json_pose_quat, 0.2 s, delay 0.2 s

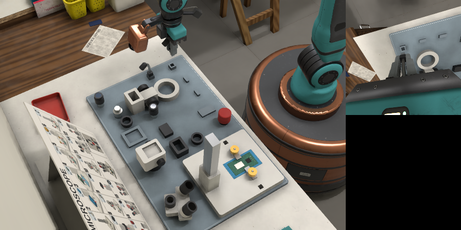R 621 -177 100, 0 0 -100, 3 100 0, 15. Camera 1164 743 1183, -30 -51 -80, -85 53 -2
{"arm": {"position": [0.621, -0.177, 0.100], "rotation": [0.001, 0.017, 1.000, -0.002], "gripper": 0.015}}

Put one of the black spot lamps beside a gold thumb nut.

{"arm": {"position": [0.620, -0.128, 0.133], "rotation": [-0.003, 0.144, 0.990, 0.000], "gripper": 0.000}}
